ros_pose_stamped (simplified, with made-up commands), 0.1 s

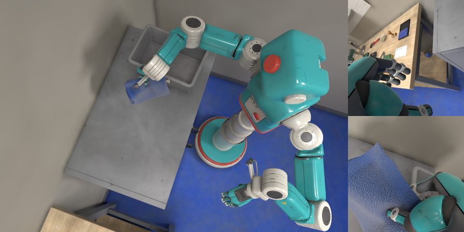R 391 -265 224, 13 22 -97, 18 -96 -20, 11, tips 12 18 82, 15 34 83, 3 45 81, -8 35 81, -18 33 72. L 301 199 271, 0 0 -100, -100 0 0, 43, tips 10 -4 82, 14 -58 83, 2 -57 83, -8 -58 80, -18 -59 72. Camera 439 87 1033, -11 -23 -97, -90 44 0
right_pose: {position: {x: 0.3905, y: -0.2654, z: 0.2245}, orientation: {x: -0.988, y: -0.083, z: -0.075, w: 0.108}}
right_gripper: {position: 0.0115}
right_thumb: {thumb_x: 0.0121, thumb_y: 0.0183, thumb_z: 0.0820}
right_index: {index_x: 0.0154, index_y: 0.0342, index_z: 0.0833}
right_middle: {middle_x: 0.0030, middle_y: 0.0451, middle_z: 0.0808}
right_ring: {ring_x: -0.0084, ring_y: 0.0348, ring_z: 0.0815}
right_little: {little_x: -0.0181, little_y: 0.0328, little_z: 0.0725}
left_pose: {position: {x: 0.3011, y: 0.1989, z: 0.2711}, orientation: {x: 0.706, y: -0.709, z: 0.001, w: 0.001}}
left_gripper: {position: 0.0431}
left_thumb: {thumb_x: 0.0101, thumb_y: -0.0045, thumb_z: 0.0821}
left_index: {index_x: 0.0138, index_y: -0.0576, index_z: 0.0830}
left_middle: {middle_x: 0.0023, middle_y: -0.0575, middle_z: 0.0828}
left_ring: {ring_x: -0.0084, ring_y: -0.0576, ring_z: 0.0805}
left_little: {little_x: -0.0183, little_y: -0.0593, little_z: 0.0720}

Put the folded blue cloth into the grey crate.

right_pose: {position: {x: 0.3700, y: -0.2804, z: 0.2490}, orientation: {x: -0.978, y: -0.161, z: -0.072, w: 0.115}}
right_gripper: {position: 0.0000}
right_thumb: {thumb_x: 0.0161, thumb_y: 0.0543, thumb_z: 0.0600}
right_index: {index_x: 0.0094, index_y: 0.0103, index_z: 0.0683}
right_middle: {middle_x: 0.0030, middle_y: 0.0411, middle_z: 0.0798}
right_ring: {ring_x: -0.0078, ring_y: 0.0314, ring_z: 0.0800}
right_little: {little_x: -0.0182, little_y: 0.0327, little_z: 0.0724}
left_pose: {position: {x: 0.3010, y: 0.1990, z: 0.2713}, orientation: {x: 0.706, y: -0.709, z: 0.001, w: 0.001}}
left_gripper: {position: 0.0435}
left_thumb: {thumb_x: 0.0101, thumb_y: -0.0043, thumb_z: 0.0821}
left_index: {index_x: 0.0138, index_y: -0.0577, index_z: 0.0830}
left_middle: {middle_x: 0.0024, middle_y: -0.0568, middle_z: 0.0828}
left_ring: {ring_x: -0.0084, ring_y: -0.0578, ring_z: 0.0805}
left_little: {little_x: -0.0182, little_y: -0.0593, little_z: 0.0721}
